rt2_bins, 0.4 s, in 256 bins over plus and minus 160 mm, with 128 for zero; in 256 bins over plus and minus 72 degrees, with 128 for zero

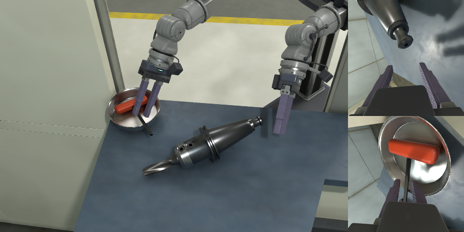R 857 -3 55, 64 22 -74, -77 27 -59, 24. L 625 287 77, 63 44 -64, -61 -23 -76, 55. Camera 1184 698 930, -34 -55 -76, -81 58 -6

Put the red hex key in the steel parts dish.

0 105 126 172 138 100 127 178 128 128 128 128 128 128 79
